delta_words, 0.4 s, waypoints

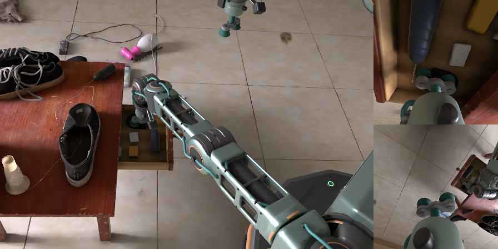R 186 667 936, 0 100 0, -67 0 -74, 40. L -47 1016 873, -7 99 12, -99 -6 -10, 0. Camera 1208, 7 75 65, 100 -10 0

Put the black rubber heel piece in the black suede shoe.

R right 0 L left 11 up 98 near 12 tipaway 2 ccw 15 tipright 3
